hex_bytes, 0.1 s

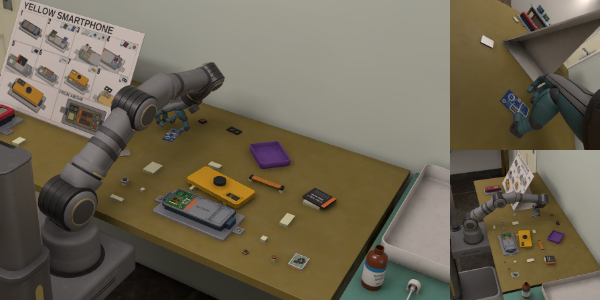R -99 972 1643, 0 100 0, -92 0 39, 31, tips 13 9 91, 13 70 92, 5 36 62. Base. Camera 991, 3 53 85, 100 -6 0

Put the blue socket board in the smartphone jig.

8018038288008008009F180181B801800800800800800800800800800
